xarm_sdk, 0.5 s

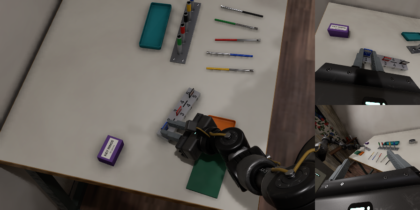R 475 -52 272, 8 99 -12, 98 -10 -18, 110. L 402 645 52, 84 31 -45, 35 -94 2, 23. Camera -45 922 1088, 44 -25 -86, -59 -80 -7
right.set_servo_cartesian([475.0, -51.9, 271.9, -124.4, -77.5, 29.3])
right.set_gripper_position(850)
left.set_servo_cartesian([402.4, 644.5, 52.1, 178.0, -63.4, 22.1])
left.set_gripper_position(178)

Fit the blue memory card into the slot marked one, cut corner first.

right.set_servo_cartesian([475.2, -52.1, 271.8, -124.3, -77.5, 29.2])
left.set_servo_cartesian([402.2, 642.9, 46.1, 178.0, -63.4, 22.1])
left.set_gripper_position(133)
